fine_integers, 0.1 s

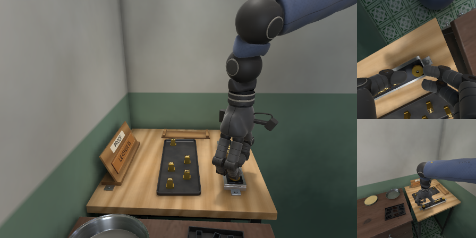R 747 -187 50, 0 0 -100, -2 100 0, 28, tips 0 -29 159, 15 21 160, -15 21 160. Base. Camera 530 341 406, 56 -75 -36, -80 -60 -1
74677,-18745,4978,-238,31374,16,2777,0,-2919,15859,1517,2114,16032,-1517,2103,16021,0,0,0

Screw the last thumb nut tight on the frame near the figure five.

74690,-18748,4964,-217,31375,11,2428,0,-2719,15859,1517,2032,16035,-1517,2059,16026,-4,-3,0
